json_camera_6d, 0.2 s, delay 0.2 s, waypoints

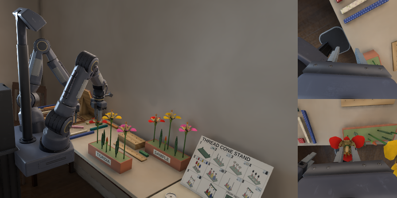R -324 121 1762, -10 94 32, 73 29 -62, 24. L -523 148 1852, -9 95 30, 97 1 25, 50. Base. Camera 925, 8 -95 -30
{"right": {"position": [-0.324, 0.121, 1.762], "rotation": [0.681, -0.168, 0.713, 0.725, 0.290, -0.625], "gripper": 0.024}, "left": {"position": [-0.523, 0.148, 1.852], "rotation": [-0.235, -0.314, 0.920, 0.968, 0.008, 0.250], "gripper": 0.050}, "base": [0.000, 0.000, 0.000]}

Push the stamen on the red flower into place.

{"right": {"position": [-0.324, 0.120, 1.762], "rotation": [0.681, -0.168, 0.713, 0.725, 0.290, -0.624], "gripper": 0.000}, "left": {"position": [-0.522, 0.148, 1.853], "rotation": [-0.235, -0.314, 0.920, 0.968, 0.008, 0.250], "gripper": 0.050}, "base": [0.000, 0.001, -0.001]}
